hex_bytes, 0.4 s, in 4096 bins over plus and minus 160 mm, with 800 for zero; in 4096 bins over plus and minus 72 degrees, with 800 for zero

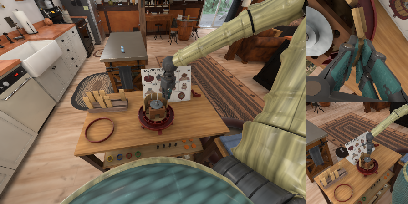R 91 510 546, 0 100 0, 78 0 63, 8. Base. Camera 705, 0 72 69, 100 0 0

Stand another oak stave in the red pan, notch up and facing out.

7FE7FF87E800800800FF3800800800
